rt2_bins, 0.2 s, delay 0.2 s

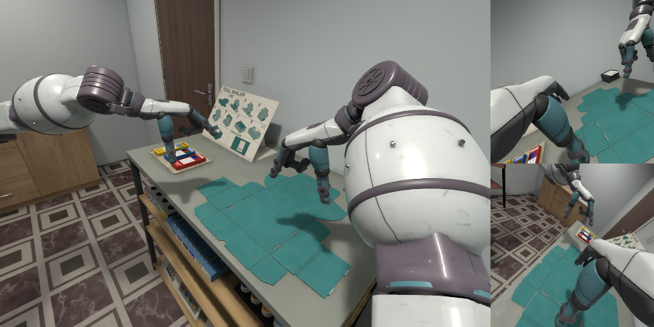R 750 -116 218, -1 1 -100, -7 100 1, 83, tips 21 -14 152, 22 126 154, 8 54 93. L 659 188 231, 36 -21 -91, -92 8 -38, 85, tips 22 14 152, 22 -129 153, 8 -54 93. Base. Camera 347 -349 509, 61 62 -48, 73 -68 5

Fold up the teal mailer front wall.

0 128 128 128 128 128 128 76 128 128 128 128 128 128 128 128 128 128 128 128 128 128 128 73 128 128 128 128 128 128 128 128 128 129 137 128
